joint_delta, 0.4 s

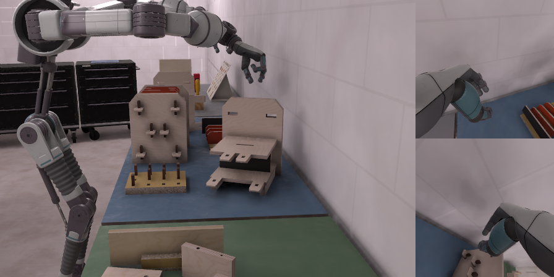R joints 105 30 -99 80 40 -89 60, 883 -228 331, 0 -52 -86, 96 -24 14, 6, tips 21 39 153, 24 78 155, 9 54 93. L joints 129 60 -122 85 117 -38 22, 811 356 416, -1 -47 -88, -100 2 -1, 42, tips 21 -27 153, 34 -89 154, 9 -89 154. Torso joints 542. Base. Camera 549 -2011 565, 7 96 -26, 100 -8 -1

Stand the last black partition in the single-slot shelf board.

R500500500500500501500509t499490501i501511502m500500510 L500499500500500500501501t500500500i500500500m500500501 B500500500
